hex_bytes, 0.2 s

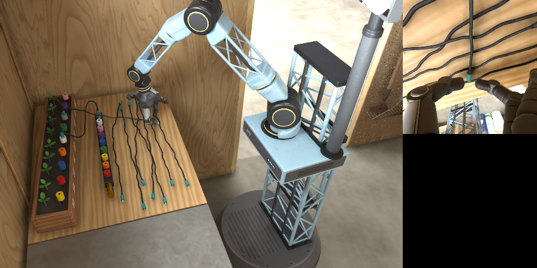R -215 1162 1436, 17 98 0, 19 -4 98, 20, tips 0 -23 158, 30 125 157, 0 21 160, -30 124 158. Base. Camera 2073, 1 66 75, 100 -2 0

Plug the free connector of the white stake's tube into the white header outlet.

8277F98D5806811805DE1800800800800800800800800800800800800800800800
